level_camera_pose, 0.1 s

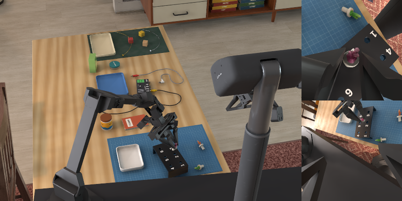R 269 979 1166, -68 72 12, 60 46 65, 66. L 73 1226 1245, 46 84 -29, -53 0 -85, 19. Camera 2050, -1 63 78, 100 1 0
R567745541432572512560546565066 L518806561546584471447500415019

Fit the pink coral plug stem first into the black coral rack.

L518807562544585472447500415009
